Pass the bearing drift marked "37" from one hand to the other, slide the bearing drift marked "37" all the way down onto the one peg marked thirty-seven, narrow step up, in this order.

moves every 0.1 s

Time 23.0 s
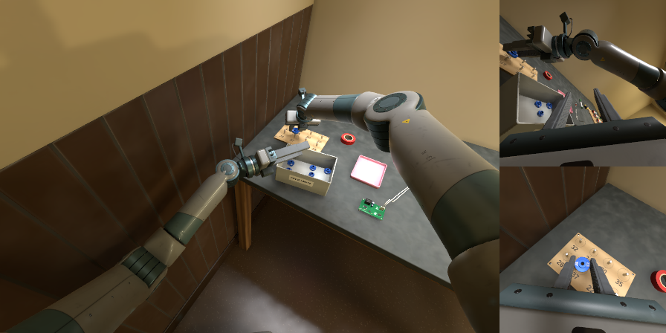C547 R553660457502581559600500497036e576567344 L546626388592496539515411457055e437637291

R500512497
R499510497
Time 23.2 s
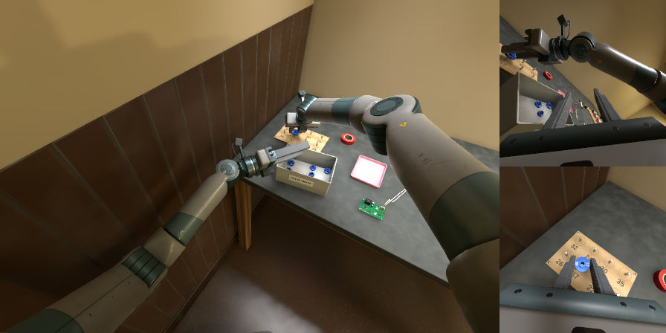C547 R553662457502581559600500497036e575569343 L546626388592496539515411457055e437637291

R499507497
R499504497
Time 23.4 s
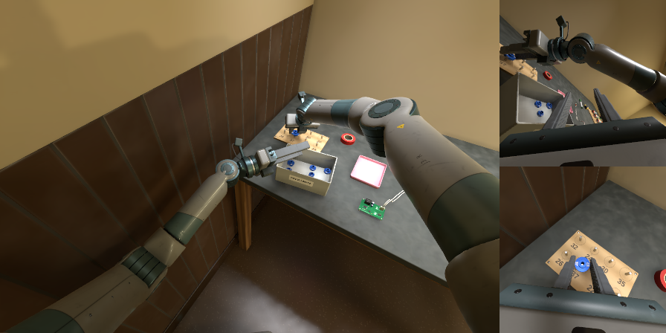C547 R553663457502581559600500497036e575570344 L546626389592496539515411457055e437637292

hold
hold
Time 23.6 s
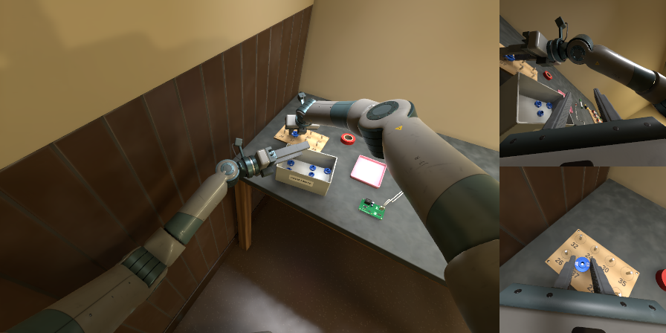C547 R553664457502581559600500497036e574571343 L546626389592496539515411457055e437637292

hold
hold
hold
